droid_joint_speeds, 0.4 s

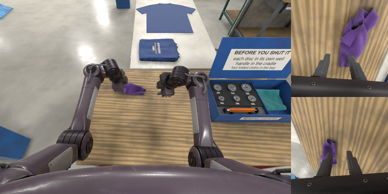R joints 20 -6 3 87 -74 -78 -25, 564 -74 162, 33 30 -89, -92 -8 -37, 30. L joints 30 1 -3 70 -62 -81 -28, 607 128 128, 24 -11 -97, 97 -3 24, 40. Torso joints 909. Base. Head 0 56. Camera 128 0 748, 55 0 -83, 0 -100 0

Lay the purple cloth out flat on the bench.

[0.00, 0.00, 0.00, 0.01, -0.01, 0.00, 0.00, 0.72, 0.58, 0.05, -0.41, -0.95, 0.42, 0.15, -0.31, 0.63, 0.000, 0.000, 0.000, 0.000, 0.00, 0.00]
